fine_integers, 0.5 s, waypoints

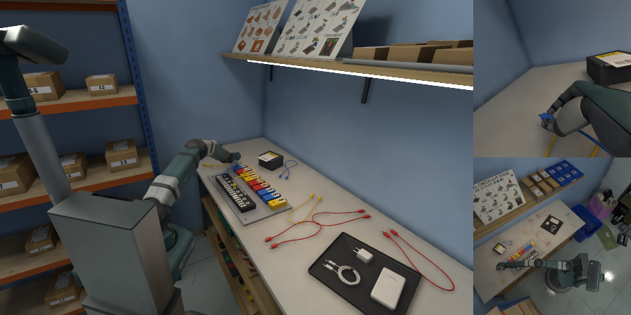R 900 -17 36, 62 52 -59, 62 -78 -4, 2, tips 15 36 124, 16 60 125, 6 45 64. Base. Camera -438 -438 742, 86 25 -45, 26 -96 -3
90005,-1681,3628,-24077,-8119,-11962,174,1507,3586,12384,1562,6041,12488,642,4479,6355,0,0,0

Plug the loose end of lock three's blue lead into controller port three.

86522,-2832,17350,-25089,-11917,-11186,0,1532,4063,12208,1648,5486,12312,640,4498,6325,5,-1,0
